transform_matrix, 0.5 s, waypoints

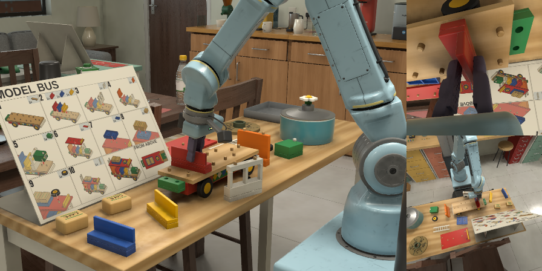R 465 106 98, 18 0 -98, -3 100 0, 16. Camera -273 1010 485, 59 -76 -28, -79 -62 0
matrix: -0.983 -0.028 0.179 0.465 -0.029 1.000 0.002 0.106 -0.179 -0.004 -0.984 0.098; gripper: 0.016

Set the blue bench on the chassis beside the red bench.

matrix: -0.984 -0.025 0.177 0.465 -0.026 1.000 -0.001 0.111 -0.177 -0.006 -0.984 0.126
